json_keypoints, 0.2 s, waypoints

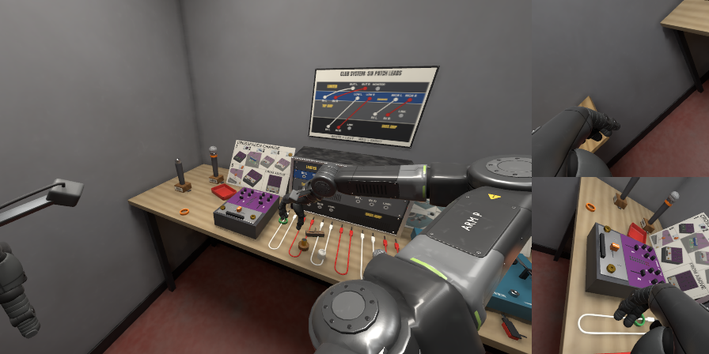R 263 -572 181, 0 1 -100, 93 -36 0, 55, tips 15 11 124, 23 82 125, 6 81 125, -10 40 66, -21 39 60. L 434 -28 318, 0 0 -100, -100 0 0, 96, tips 15 12 123, 21 -106 124, 4 -106 125, -13 -107 122, -28 -104 102. Base. Head -57 25. Camera 48 -80 602, 49 -75 -43, -83 -55 1
{"right": {"points": [263.2, -572.8, 301.4, 228.1, -558.3, 181.6, 298.2, -585.1, 181.3], "thumb": [15.1, 11.5, 124.1], "index": [23.5, 81.8, 125.4], "middle": [6.1, 81.4, 124.8], "ring": [-9.8, 40.1, 66.4], "little": [-21.1, 39.3, 60.0]}, "left": {"points": [434.1, -27.9, 437.8, 376.4, -28.2, 317.7, 492.4, -28.2, 318.0], "thumb": [15.1, 12.0, 123.1], "index": [21.1, -105.7, 124.2], "middle": [4.0, -106.2, 125.3], "ring": [-12.5, -106.9, 121.6], "little": [-28.1, -104.4, 102.2]}, "base": [0.0, 0.0, 0.000], "head": [-0.986, 0.438]}

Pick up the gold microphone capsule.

{"right": {"points": [254.9, -613.1, 271.4, 220.7, -597.5, 151.5, 288.6, -629.0, 151.4], "thumb": [15.3, 11.7, 124.4], "index": [23.6, 81.5, 125.6], "middle": [6.8, 81.6, 125.3], "ring": [-10.7, 40.1, 65.9], "little": [-20.9, 39.3, 60.1]}, "left": {"points": [434.8, -27.8, 437.4, 376.7, -27.8, 317.5, 492.7, -27.7, 317.4]}}
